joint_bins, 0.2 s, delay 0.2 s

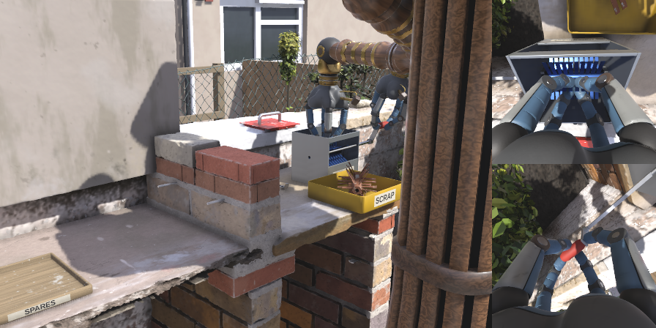R joints 82 61 -91 110 57 -82 11, 648 -466 151, 29 6 -95, 93 23 30, 16, tips 0 -20 178, 39 -1 178, 0 16 179, -37 0 178. L joints -82 66 86 86 -66 -89 -36, 609 -181 130, 4 0 -100, -84 54 -3, 4, tips 0 15 177, 12 2 178, 1 -9 178, -9 2 178. Torso joints 394. Base. Camera -693 857 488, 84 -48 -25, -50 -87 -1

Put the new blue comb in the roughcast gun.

128 127 128 130 127 127 130 2 128 128 128 128 128 128 128 128 128 128 128 128 128 128 128 128 128 128 128 0 128 128 128 128 128 128 128 128 128 128 128 128 128 128 128 128
